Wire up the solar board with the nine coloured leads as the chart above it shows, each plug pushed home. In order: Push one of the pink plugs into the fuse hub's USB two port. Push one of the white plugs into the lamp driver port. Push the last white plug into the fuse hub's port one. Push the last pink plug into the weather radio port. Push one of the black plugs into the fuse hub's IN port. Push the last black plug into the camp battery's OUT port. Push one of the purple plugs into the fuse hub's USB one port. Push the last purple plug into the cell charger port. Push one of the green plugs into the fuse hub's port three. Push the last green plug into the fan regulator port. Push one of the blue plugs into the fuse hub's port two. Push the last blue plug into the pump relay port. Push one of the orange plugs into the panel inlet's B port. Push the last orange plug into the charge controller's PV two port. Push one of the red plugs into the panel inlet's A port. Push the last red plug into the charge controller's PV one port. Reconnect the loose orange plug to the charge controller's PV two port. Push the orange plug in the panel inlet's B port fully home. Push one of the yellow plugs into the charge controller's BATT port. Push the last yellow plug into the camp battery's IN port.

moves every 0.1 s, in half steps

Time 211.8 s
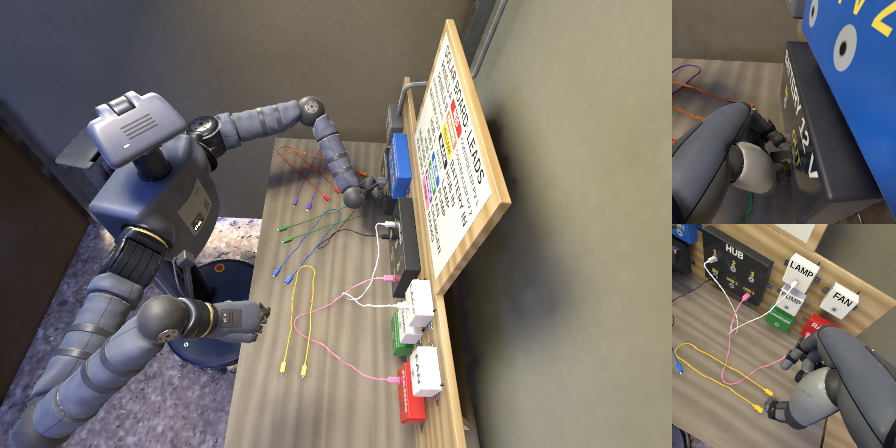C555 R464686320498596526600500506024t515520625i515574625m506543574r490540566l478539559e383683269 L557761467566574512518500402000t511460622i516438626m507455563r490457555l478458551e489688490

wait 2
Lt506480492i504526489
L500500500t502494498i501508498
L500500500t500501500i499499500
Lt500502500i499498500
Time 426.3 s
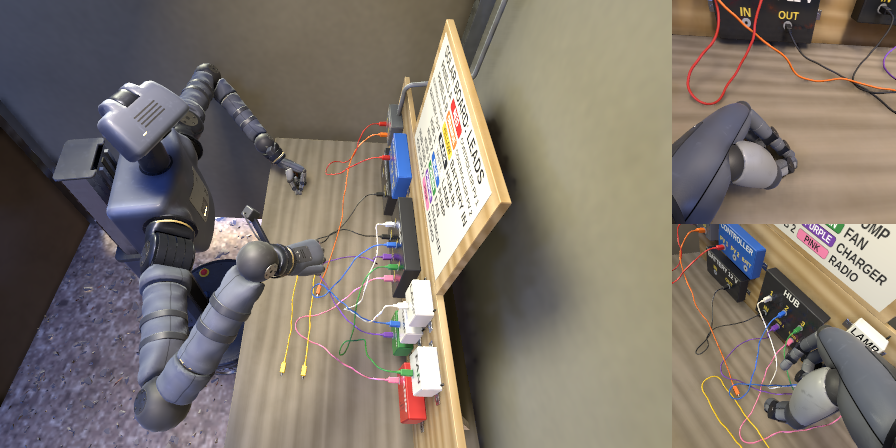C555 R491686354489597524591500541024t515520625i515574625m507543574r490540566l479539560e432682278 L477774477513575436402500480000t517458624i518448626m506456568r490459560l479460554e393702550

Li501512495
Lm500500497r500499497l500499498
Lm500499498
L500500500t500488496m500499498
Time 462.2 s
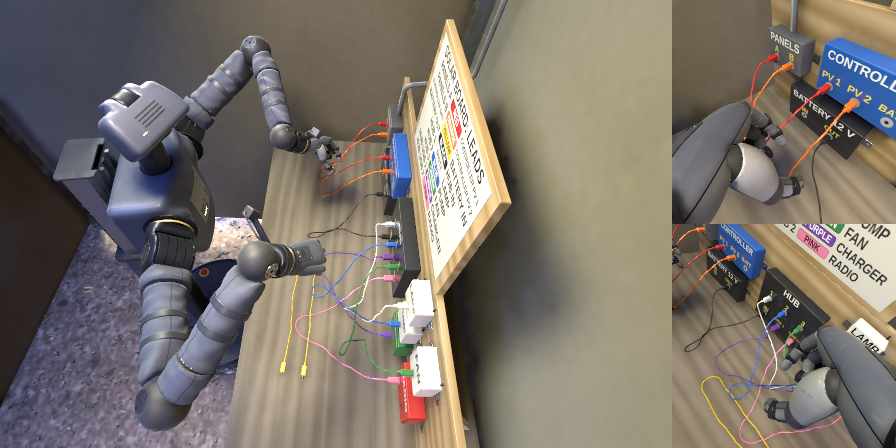C555 R491686354489597524591500541024t515520625i515574625m507543574r490540566l479539560e432682278 L511716460553581476460499408024t515480625i515426625m506457574r490459566l479461560e446658520

B500500496
L500500500 B500500484
B500500466
R498500497 L501500494 B500500450
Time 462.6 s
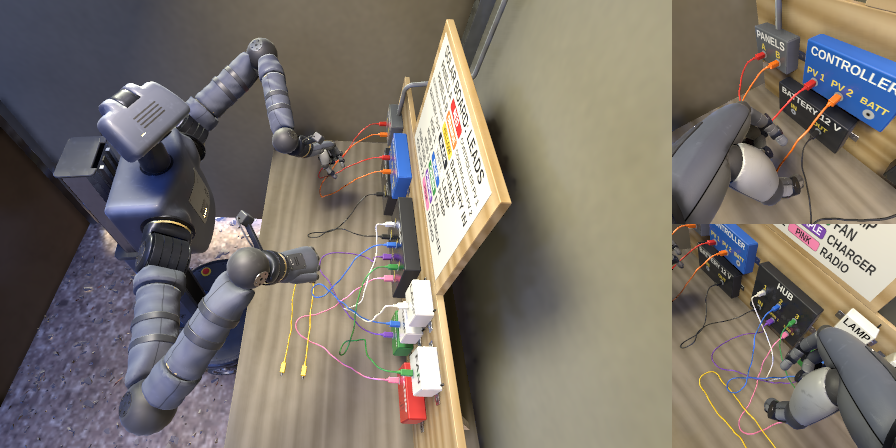C555 R488686350490597524593500537024t515520625i515574625m507543574r490540566l479539560e426682276 L513716455552581473456499410024t515480625i515426625m506457574r490459566l479461560e451658517

B500500439
R497500495 B500500433
L499498498500502500500 B500500433
B500500439
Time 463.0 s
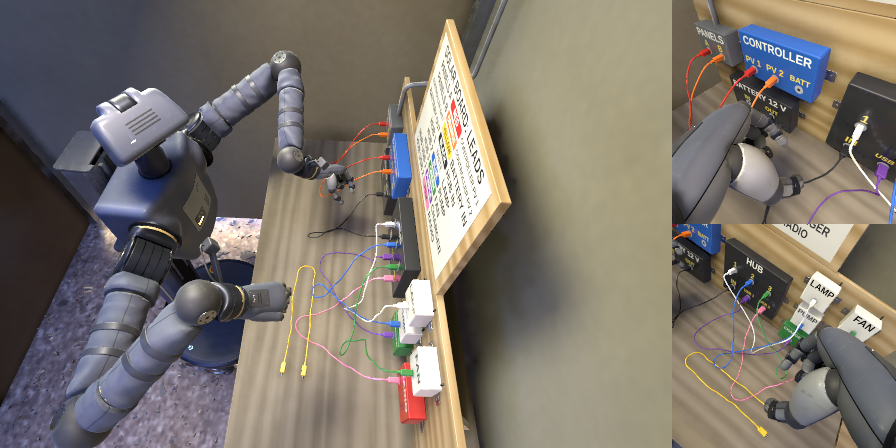C555 R473686328496597526599500516024t515520625i515574625m507543574r490540566l479539560e400682270 L520716425545581462437499422024t515480625i515426625m506457574r490459566l479461560e471658502

L499500503 B500500449
B500500463
R502500503 B500500481
L501500504
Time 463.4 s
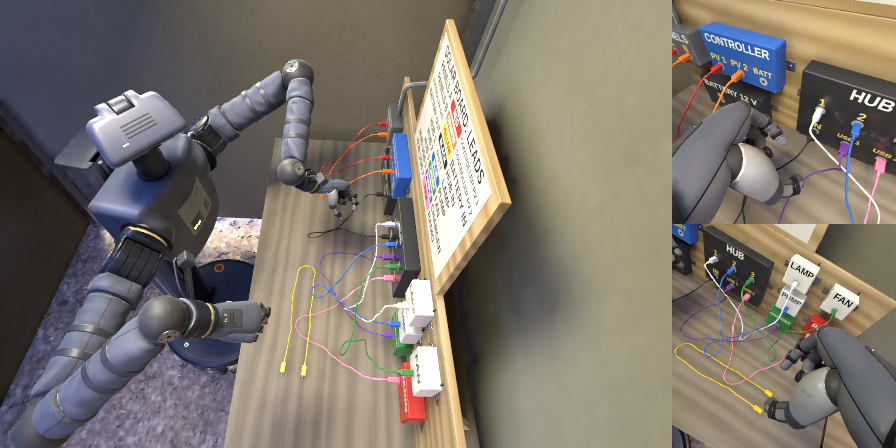C555 R465686320498597526600500507024t515520625i515574625m507543574r490540566l479539560e383682269 L520716412541581458430499429024t515480625i515426625m506457574r490459566l479461560e481658491

R503500505 L502500506500498500500
L501500504
hold
hold
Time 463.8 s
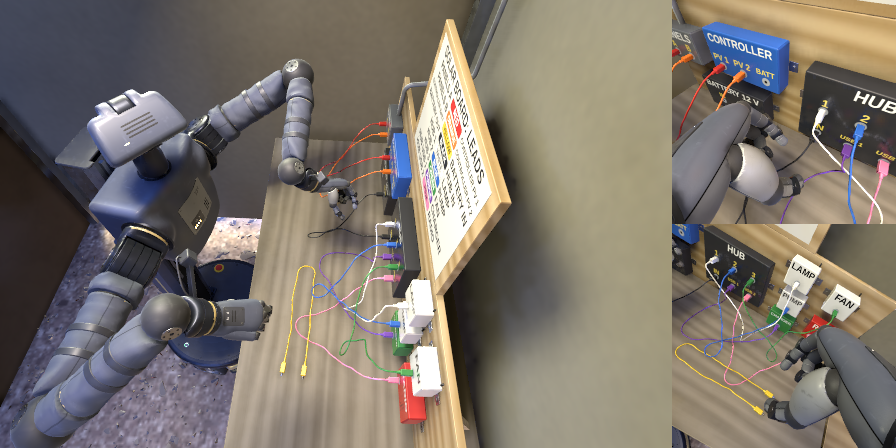C555 R465686321498597526600500507024t515520625i515574625m507543574r490540566l479539560e384682269 L520716413542581459431499428024t515480625i515426625m506457574r490459566l479461560e480658491

hold
R500498500
hold
hold
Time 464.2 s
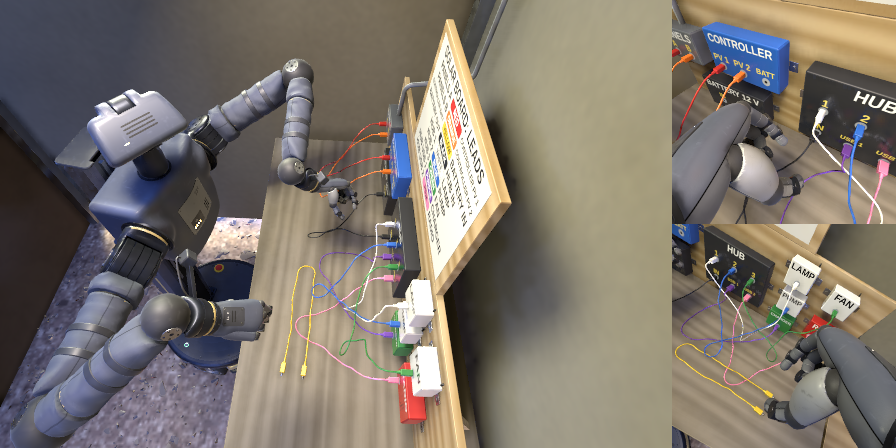C555 R465686321498597526600500508024t515520625i515574625m507543574r490540566l479539560e384682269 L521716413542581459431499428024t515480625i515426625m506457574r490459566l479461560e480658491

L496500498
L476502482500504500500
L453504464499510498500
L426508445499516498500
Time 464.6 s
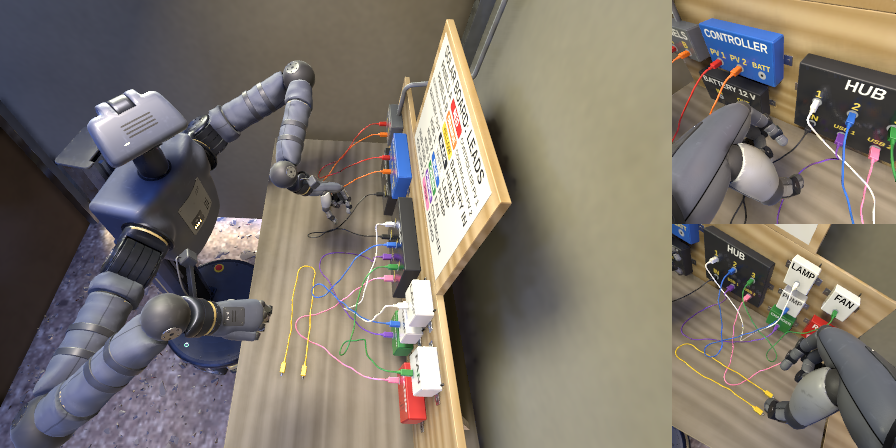C555 R465686321498597526600500508024t515520625i515574625m507543574r490540566l479539560e384682269 L514716408540581456427499431024t515480625i515426625m506457574r490459566l479461560e481657488

L406510430499518498500
L397512422499520498500
L394512418497522499500e511484400
L396514417497522499500e506486391
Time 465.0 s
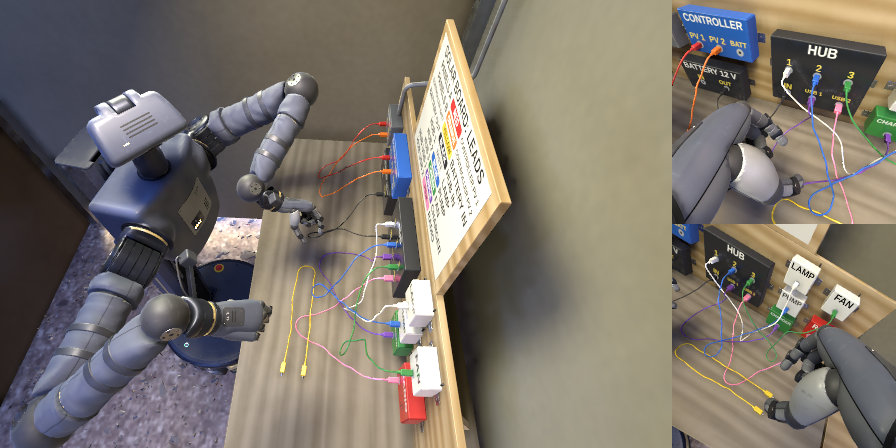C555 R465686321498597526600500508024t515520625i515574625m507543574r490540566l479539560e384682269 L491719391534580450418499443024t515480625i515426625m506457574r490459566l479461560e484654470

L402516416497522499500e500496386
L414528408497526499500e497510385
L429538398497528499500
L452550393497530499500e506560403
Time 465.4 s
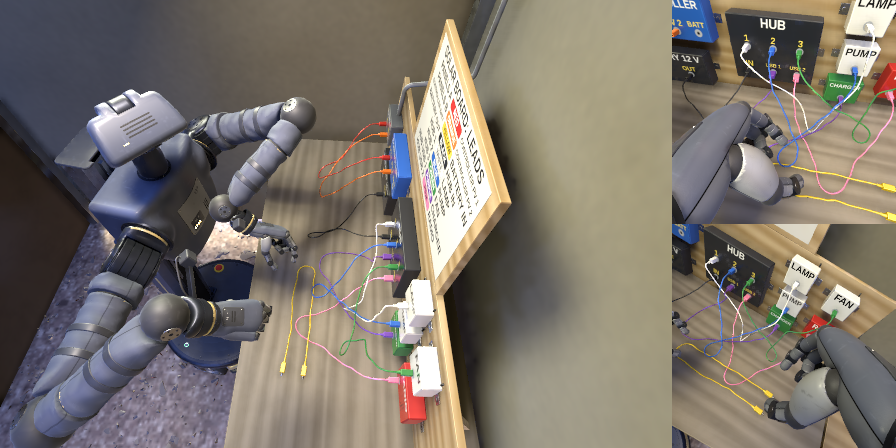C555 R465686321498597526600500508024t515520625i515574625m507543574r490540566l479539560e384682269 L475724373526579444410499457024t515480625i515426625m506457574r490459566l479461560e484656445

L476562389497530499500e521608426
L502570389496530501500e531644456
L520576391494528499500e523654473
Re500500500 L528578396494528499500e511652488
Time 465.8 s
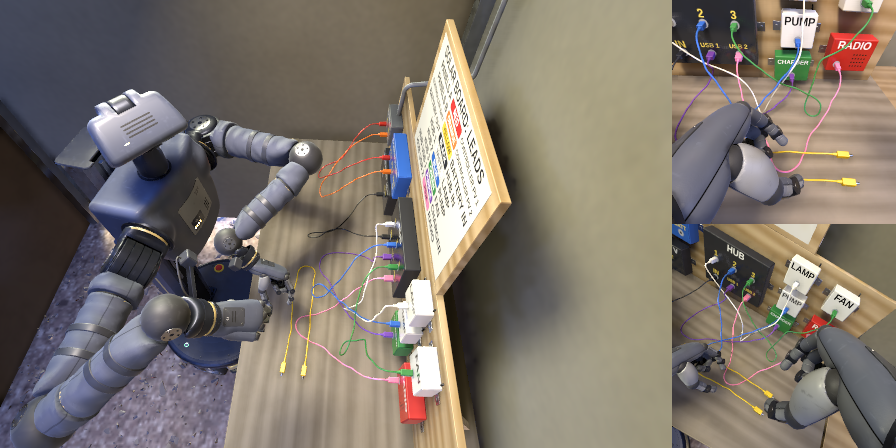C555 R465686321498597526600500508024t515520625i515574625m507543574r490540566l479539560e384682269 L474741346512577437402499479024t515480625i515426625m506457574r490459566l479461560e488682433

L530580399496530498500e499648496
L526582412496534498500e491638508
L521586429497538499500e485618514
L514574452497534499500e485592521
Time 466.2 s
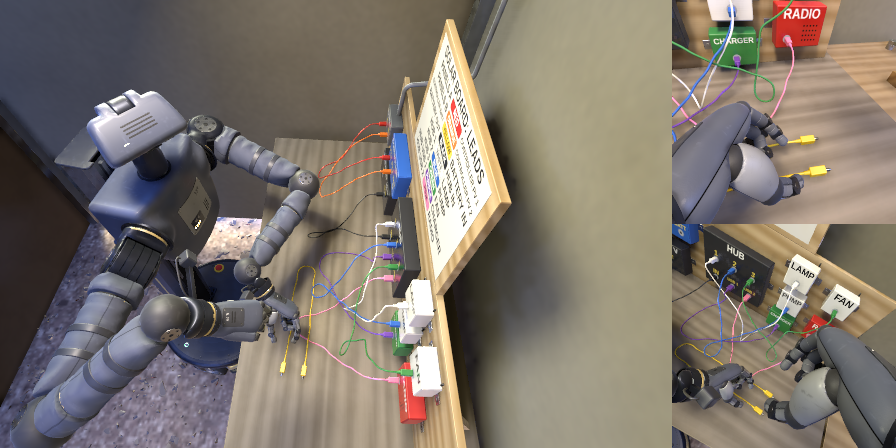C555 R465686321498597526600500507024t515520625i515574625m507543574r490540566l479539560e384682269 L477756329498576435400498501024t515480625i515426625m506457574r490459566l479461560e487711432

L509556473497528499500e487566520
L505532490499516498500e494536516
L504512499499506498500
L504502502
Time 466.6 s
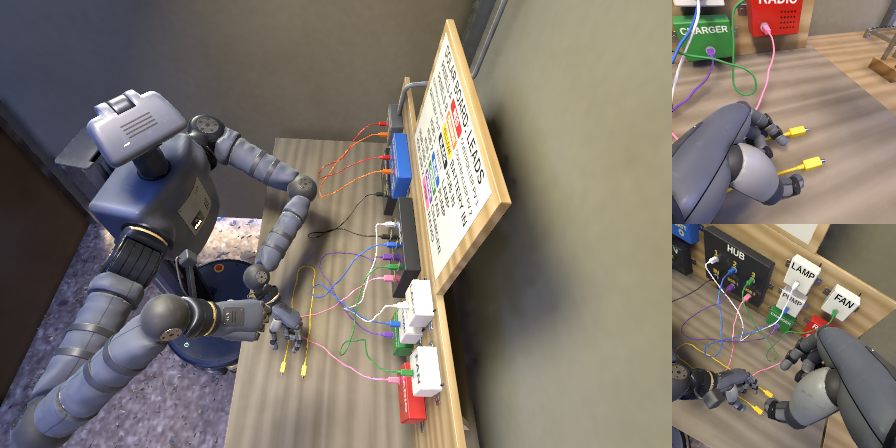C555 R465686321498597526600500508024t515520625i515574625m507543574r490540566l479539560e384682269 L477764325490576435401499515024t515480625i515426625m506457574r490459566l479461560e485719435

hold
hold
hold
L500512481t500494500i500505500e486522485
L497524462e473540473
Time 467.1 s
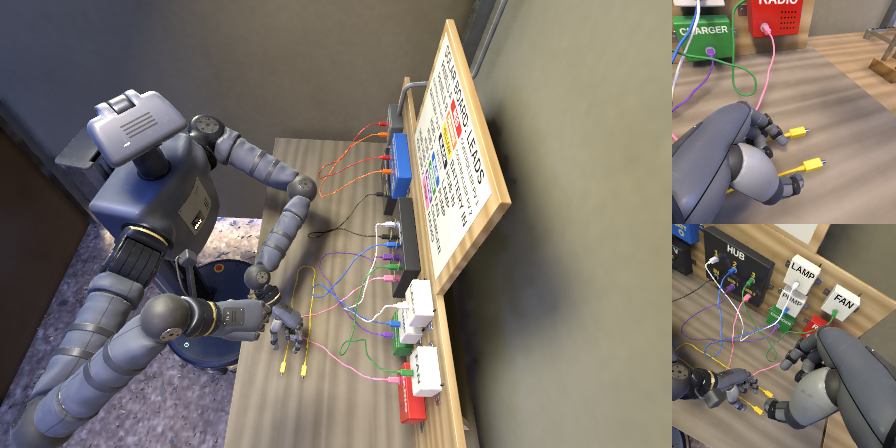C555 R465686321498597526600500508024t515520625i515574625m507543574r490540566l479539560e384682269 L478764324490575435401499515022t515479625i515427625m506457574r490459566l479461560e484721434

L494534454500498500500t500494500i500505500e471528459
L496536457t500499500e477506458
L498534471t500493498i500507498r500500499l500500499e485494467
L499530484t500499500i500503500r500501500l499500500e493492478
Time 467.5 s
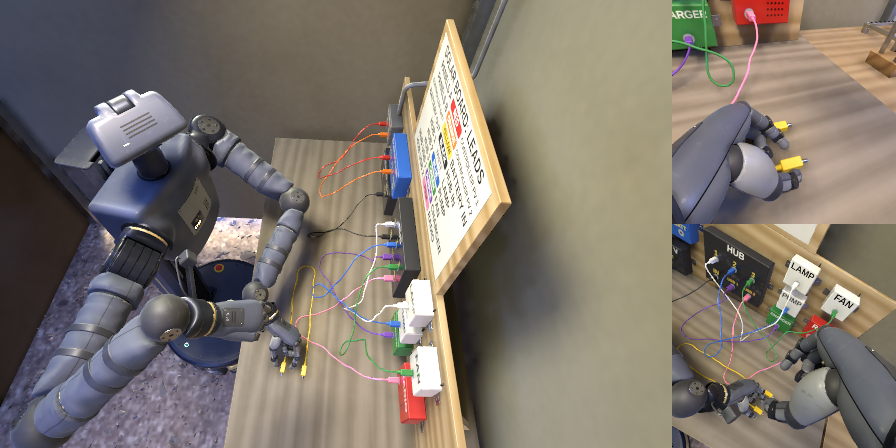C555 R465686320498597526600500508024t515520625i515574625m507543574r490540566l479539560e384682269 L477772315490576435401499514013t515473624i516433625m506457574r490459566l479461559e479724426

Lt500495499i500504499l500500499e498496489
L500506500t501490498i501509498m500500497r500500497l500500498
Lt500491498i501508498r500500497l501499497
Lt499495499m500500497r500500497
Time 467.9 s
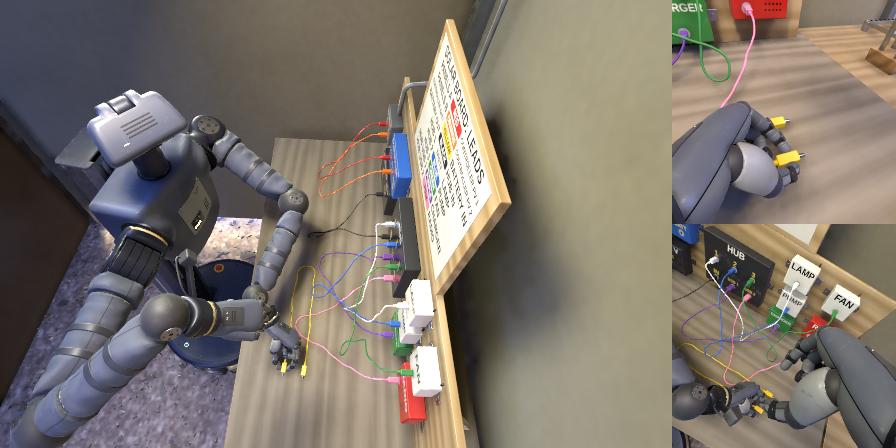C555 R465686321498597526600500508024t515520625i515574625m507543574r490540566l479539560e384682269 L477774314490575435401499514002t517465623i516439624m506457571r490460563l479460557e479724425

Li500502500m500500497r500500497l501499498
Lt499489496i501511497m500500497l500500498
L501504502t501478491i503521491m500500497r500500497l500500498
Lt502475489i504524489m500500497r500500497l500500498
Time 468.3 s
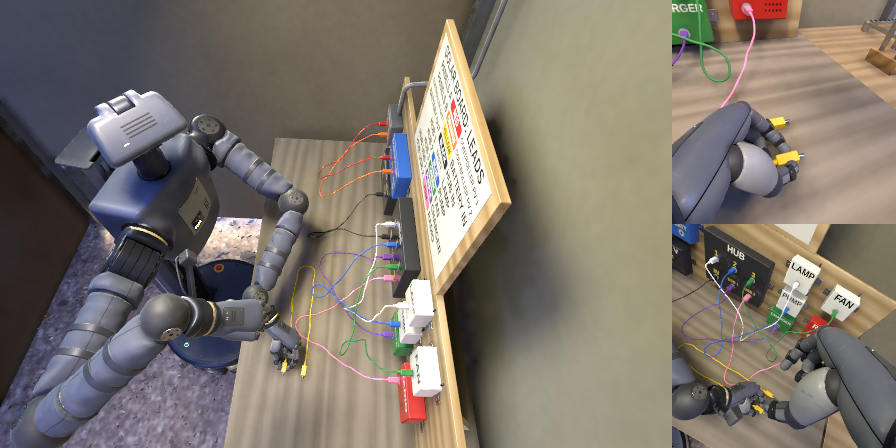C555 R465686321498597526600500508024t515520625i515574625m507543574r490540566l479539560e384682269 L477774314490575435401499514000t517464623i516441624m506456567r490460560l479460554e479724425

Lt502474489i505525489m500500497l500499498
Lm500500497r500499498l500499498
Li505525488l500499498
Lt502474488m500499498r500499499
hold
Lr499499499
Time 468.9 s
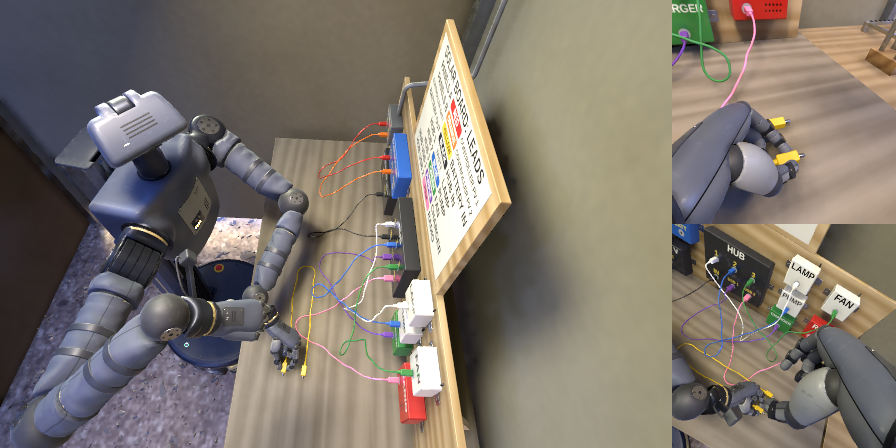C555 R465686321498597526600500508024t515520625i515574625m507543574r490540566l479539560e384682269 L477774314491575435401499514000t517463623i516441624m506456563r490459557l478458551e479724425

hold
L499502503
L499482513r500498499e504504514
L500458529503498501500e510510530
L500432555504496499500t502477490i504523490e521504546
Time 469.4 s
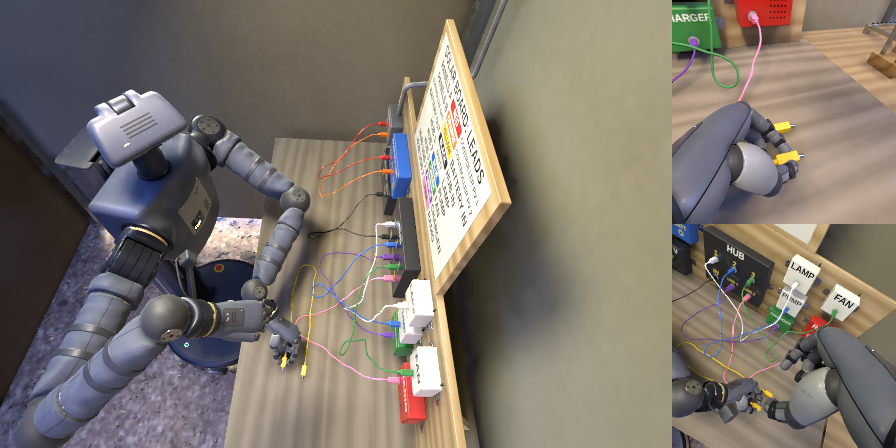C555 R465686320498597526600500508024t515520625i515574625m507543574r490540566l479539560e384682269 L477768318491576436401499513000t516463623i516441624m506455563r490457556l478458551e480725428

L502418577504492499500t501482493i503519493m500499499e530484554
L510412589504482499500t502479491i503522490
L517414592503474501500t503476489i504525488e534452545
L524418592502468499500t503475489i503526487e535430539
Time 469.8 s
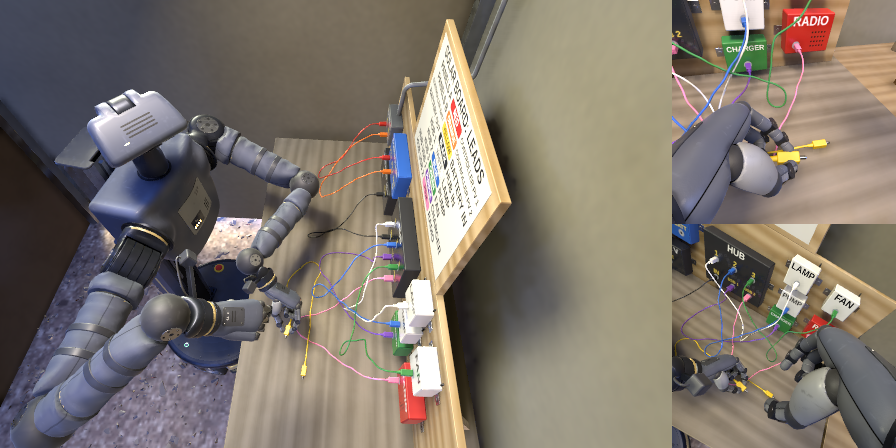C555 R465686321498597526600500508024t515520625i515574625m507543574r490540566l479539560e384682269 L479750337500578437400499498001t515463623i518441624m506454562r490457556l478458551e486719439

L529418593500462500500t504473488i501528486e533408533
L531418595500460500500t505473488e530384531
L531420595500460500500i504528486e522364531
L532420594502460499500e509358532
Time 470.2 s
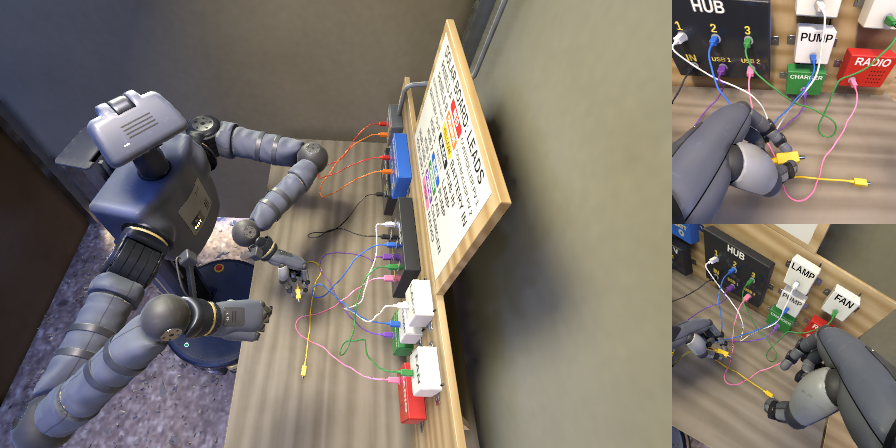C555 R465686321498597526600500508024t515520625i515574625m507543574r490540566l479539560e384682269 L487733357519577439405499470001t515463623i516441624m506454562r490457556l478458551e493696446

L533422595503458501500e498364542
L536426599503456501500e488370548
L538434602500456500500e478386550
L541446607500454500500e468386557
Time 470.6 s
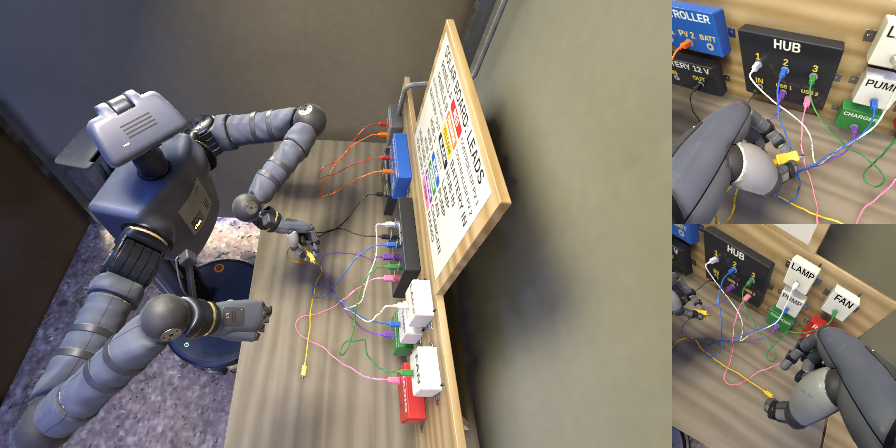C555 R465686321498597526600500508024t515520625i515574625m507543574r490540566l479539560e384682269 L494720376534577446416499445001t516463623i516441624m506455562r490457556l478458551e491669456

L545458609500452500500e456384557
L549468611502450499500e452400555
L551478612502450499500e458430553
L553492611501450502500e469460551
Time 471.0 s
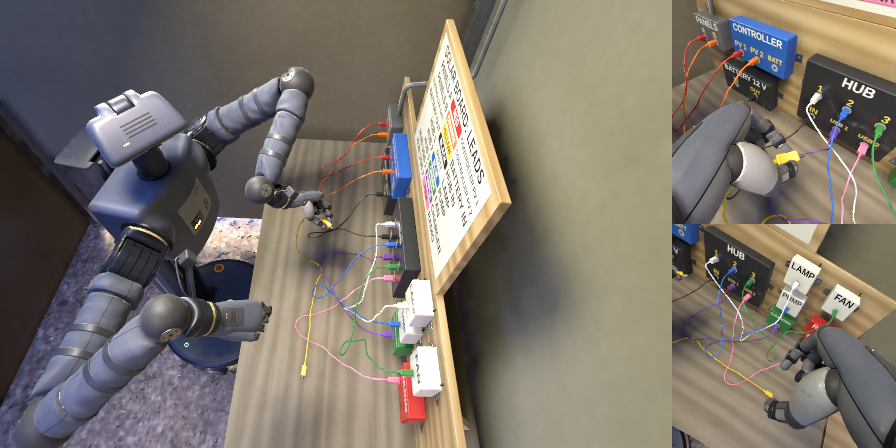C555 R465686321498597526600500508024t515520625i515574625m507543574r490540566l479539560e384682269 L505712403553577464444500417001t516463623i516441624m506455562r490457556l478458551e482650469

L558504610501450502500e485488550
L558516610500450500500e497510550
L558522608502452499500
L559524605502452499500
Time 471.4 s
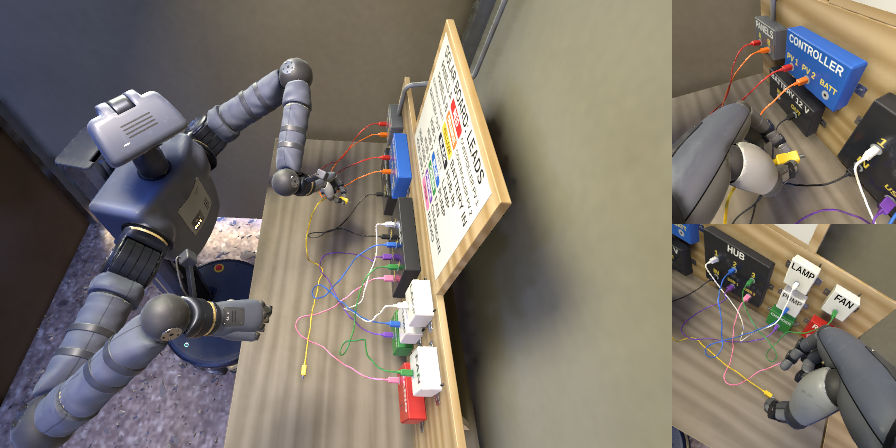C555 R465686321498597526600500508024t515520625i515574625m507543574r490540566l479539560e384682269 L518716427562577485476500403001t516463623i516441624m506455562r490457556l478458551e480650480

L561522601502454499500
L567524588502460499500
L576524570499468498500
L584524545500478500500
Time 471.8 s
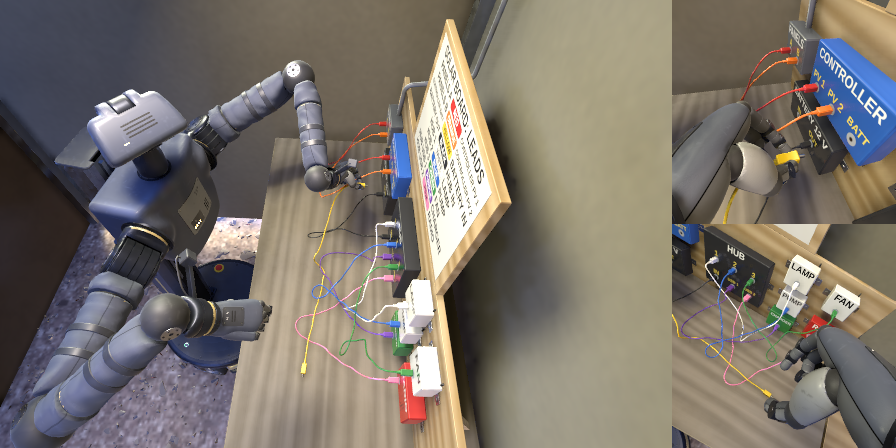C555 R465686321498597526600500507024t515520625i515574625m507543574r490540566l479539560e384682269 L534721445564577502503499400001t516463623i516441624m506455562r490457556l478458551e481656487

L586520525502488499500
L571516511
L553512501
L529504498499500498500
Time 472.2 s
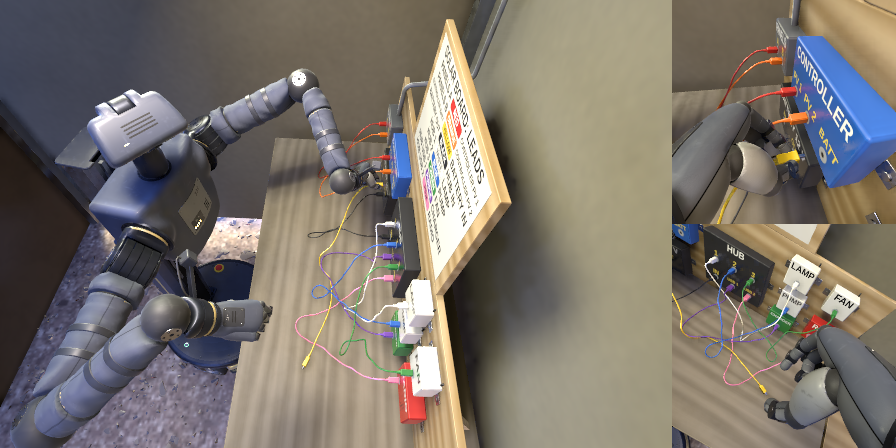C555 R465686321498597526600500507024t515520625i515574625m507543574r490540566l479539560e384682269 L548725447564577505507500400001t516463623i516441624m506455562r490457556l478458551e484661485

Lt504476490i505525489
Lt504479492i504522491
Lt502487496i502514495r500500499l500499499
Lt501490497i502512496
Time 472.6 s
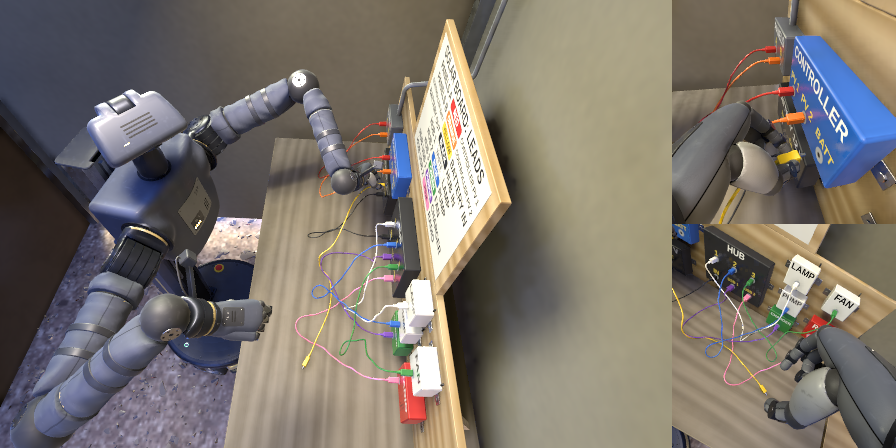C555 R465686321498597526600500508024t515520625i515574625m507543574r490540566l479539560e384682269 L548724447564576505507500400002t518464624i516441625m506455562r490457556l478458551e485661484

hold
Lt500488496
hold
hold
